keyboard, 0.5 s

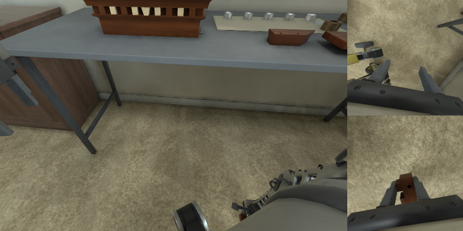R 350 877 137, 0 100 -1, 7 1 100, 39. L -314 211 208, 0 100 0, -7 0 100, 72. Base. Head -24 46. Camera 1003, 0 72 70, 100 0 0

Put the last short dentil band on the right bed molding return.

R> x10 B -15 0 0.0
